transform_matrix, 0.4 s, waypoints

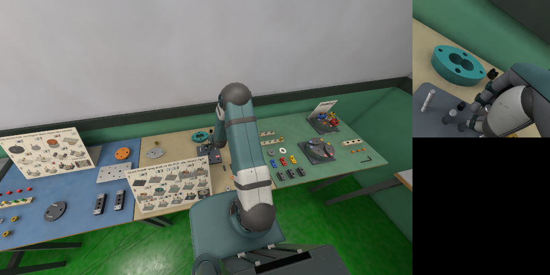R 546 20 81, 3 14 -99, 98 -19 0, 7, tips 15 36 124, 22 55 125, 4 60 125. Base. Camera 13 158 900, 59 -12 -80, -20 -98 0
matrix: 0.189 0.982 0.026 0.546 0.972 -0.191 0.140 0.020 0.143 -0.001 -0.990 0.081; gripper: 0.007; thumb: 0.015 0.036 0.124; index: 0.022 0.055 0.125; middle: 0.004 0.060 0.125
base: 0.000 0.000 0.000

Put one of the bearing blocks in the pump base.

matrix: 0.189 0.982 0.026 0.547 0.971 -0.191 0.141 0.020 0.143 -0.001 -0.990 0.082; gripper: 0.014; thumb: 0.016 0.033 0.124; index: 0.022 0.061 0.125; middle: 0.005 0.063 0.126
